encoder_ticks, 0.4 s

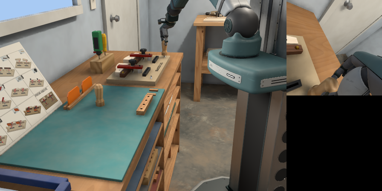R joints 89 53 72 17 -1, 96 -728 916, -2 -1 -100, 3 -100 1, 17, tips 17 24 124, 16 67 125, 7 45 62. Torso joints 638. Base. Camera 671 857 1284, -24 -89 -39, -96 27 -3
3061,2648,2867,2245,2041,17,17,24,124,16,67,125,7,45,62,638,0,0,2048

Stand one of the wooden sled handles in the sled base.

3060,2656,2859,2246,2037,2,17,39,120,17,52,121,7,45,62,638,0,0,2048
